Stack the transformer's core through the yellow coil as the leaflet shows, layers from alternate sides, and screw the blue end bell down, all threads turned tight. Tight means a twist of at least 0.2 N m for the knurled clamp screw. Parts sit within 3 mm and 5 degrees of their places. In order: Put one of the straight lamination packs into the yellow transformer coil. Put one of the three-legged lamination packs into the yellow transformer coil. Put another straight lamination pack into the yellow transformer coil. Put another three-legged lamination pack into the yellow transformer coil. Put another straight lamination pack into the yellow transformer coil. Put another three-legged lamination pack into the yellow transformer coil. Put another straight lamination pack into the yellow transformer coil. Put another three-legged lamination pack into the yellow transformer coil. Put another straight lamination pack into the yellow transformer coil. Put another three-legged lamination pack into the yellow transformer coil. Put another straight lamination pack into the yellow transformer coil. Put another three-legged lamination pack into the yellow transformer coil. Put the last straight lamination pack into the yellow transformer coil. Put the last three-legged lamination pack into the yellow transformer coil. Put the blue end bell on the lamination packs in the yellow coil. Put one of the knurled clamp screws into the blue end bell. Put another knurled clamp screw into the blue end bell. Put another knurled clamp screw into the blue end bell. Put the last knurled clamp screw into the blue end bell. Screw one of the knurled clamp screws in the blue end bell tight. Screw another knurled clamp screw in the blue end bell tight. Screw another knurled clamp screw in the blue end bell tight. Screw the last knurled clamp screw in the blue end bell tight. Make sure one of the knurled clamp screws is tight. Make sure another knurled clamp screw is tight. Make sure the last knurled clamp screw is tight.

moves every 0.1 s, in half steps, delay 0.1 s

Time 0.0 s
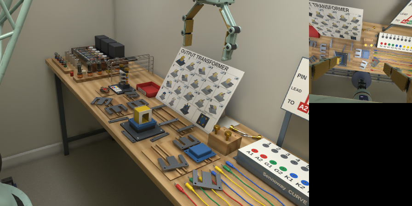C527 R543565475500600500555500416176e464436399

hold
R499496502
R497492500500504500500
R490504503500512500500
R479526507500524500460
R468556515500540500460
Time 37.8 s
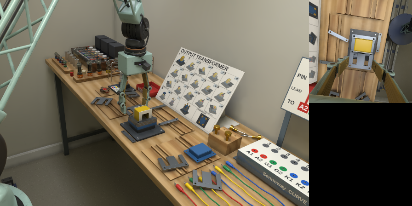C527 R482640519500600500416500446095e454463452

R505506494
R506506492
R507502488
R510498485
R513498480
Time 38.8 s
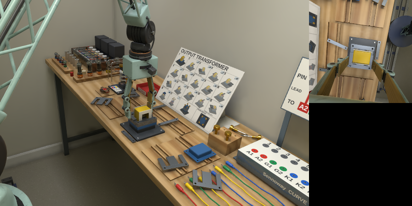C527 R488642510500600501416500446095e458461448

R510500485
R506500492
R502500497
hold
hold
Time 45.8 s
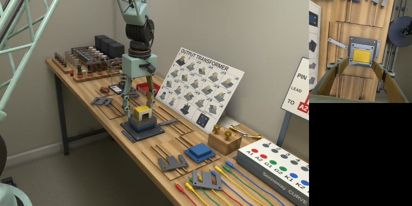C527 R487640511500600500416500445095e457461448

R500500500500500500510
hold
hold
hold
hold
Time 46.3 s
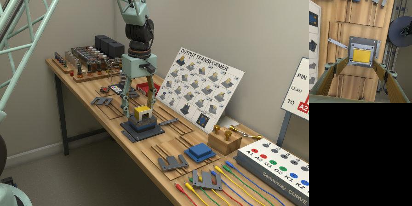C527 R487640511501600500416501445104e457461448

hold
R501496498
R504488495
R509484482500502500500
R518486461500504500500
R532490433499508502500
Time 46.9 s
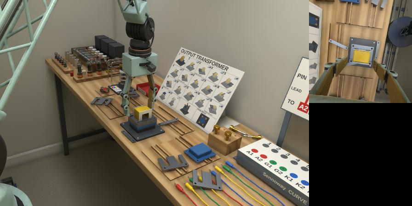C527 R488638510501600500416501446106e457459446

R545490411499510502500
R554494392500512500500
R557498382500514500500
R558502378497514500500
R561506377496514499500
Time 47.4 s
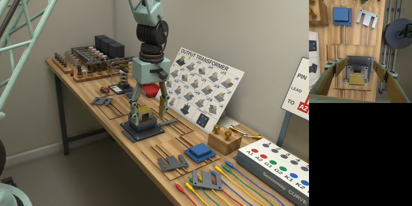C527 R500637486500600502411501454106e465452431

R559508379496514499500
R559512379496514499500
R554518390496512499500
R546522406496510499500
R533524432494508498500
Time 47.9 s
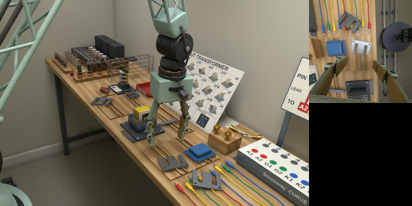C527 R516639454499600502406500465106e478449415

R522524459
R509518482495502496500
R502510494
hold
hold
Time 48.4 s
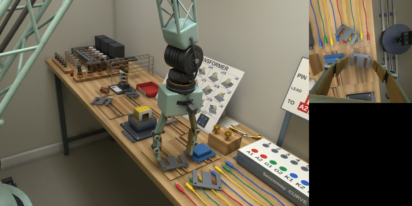C527 R521644443500600501405500469106e485451412

hold
R502508501
R502518501
R500530500499500502500
R500534500
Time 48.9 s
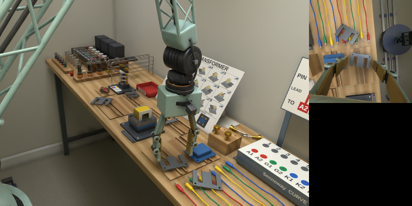C527 R521645444501600500405501469106e486453414

R503530500
R501518498
R498508499
R500506500501502498484
hold
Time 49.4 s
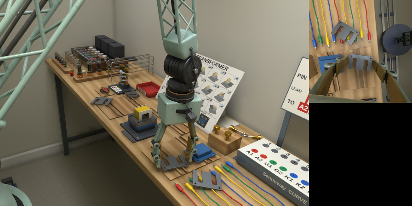C527 R521652443500600500405500469106e490457417

R500500500500500500500
hold
hold
hold
R500498500500500500493
R499486502500500500504
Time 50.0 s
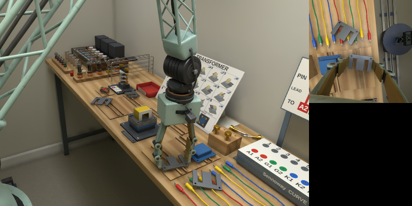C527 R521653444500600500405500470095e490457417

R498470506500498500500
R488452529500494500500
R477444555500490500500
R462450590500486500500
R453462615500482500500
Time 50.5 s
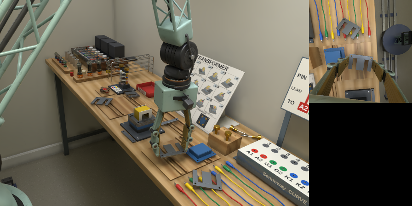C527 R518644449500600500406500466095e482452416

R448476627502478501500
R447486626503478502500
R454496611506482502500
R460502593506486502500
R471506566506490502500
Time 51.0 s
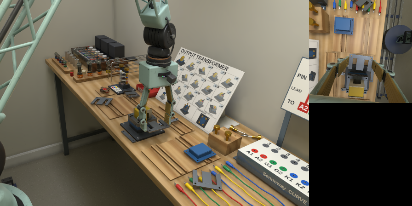C527 R504638483501600498414500449095e468453431

R481508541503494502500
R492504517
R499502504
hold
R501500498
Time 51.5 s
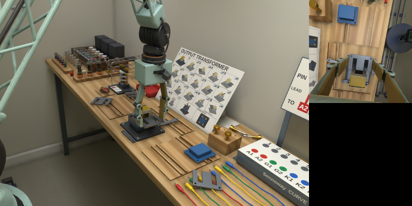C527 R501639491500600499416500446095e466456436

hold
R499502502501500498500
R498506506
R495506509
R493502512
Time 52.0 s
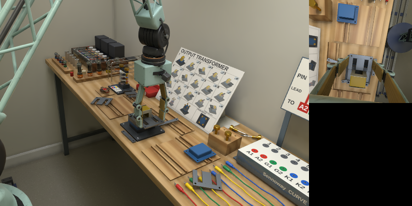C527 R500640491501600500416501446095e466456436

R489500514
R488500519
R484500523
R482498529
R481498531
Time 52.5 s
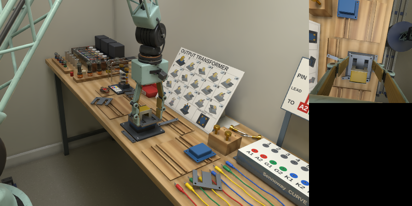C527 R497640496501600500416500446095e464457439

R482498529
R486500522
R490500515
R494500508
R498500503
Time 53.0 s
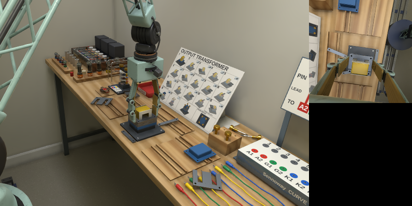C527 R493641502501600500416500446095e461459443

hold
hold
R500500500500500500510
hold
hold
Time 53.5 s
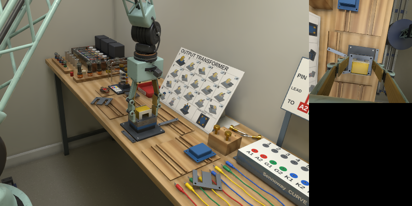C527 R493641502500600500416500446096e461459443

hold
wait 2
R500492500
R500480500
R504458501501496498500
R510434503501490498500
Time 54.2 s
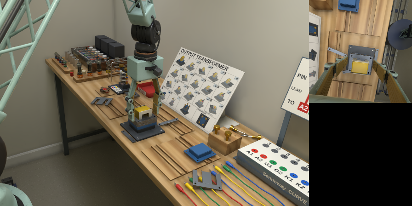C527 R493639502500600500416500446106e460458442

R524424509501474496460
R543432516502454491460
R560452521501438488460
R573470527504426485500
R577492528502422481460
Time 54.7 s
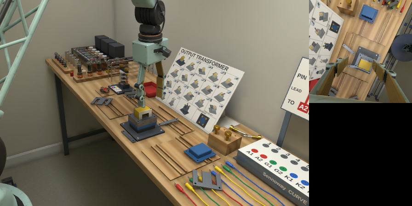C527 R500623505505600503433505426101e458450433

R577510528500420480460
R577530528499422479460
R577550528500426477500
R563570524499442479500
R544580519500464484500
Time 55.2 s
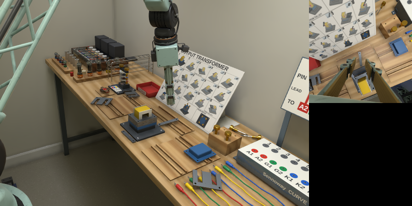C527 R522626513516598511507510401033e466456436

R527574514500482490500
R515554507502492494500
R506530502
R500512500
hold
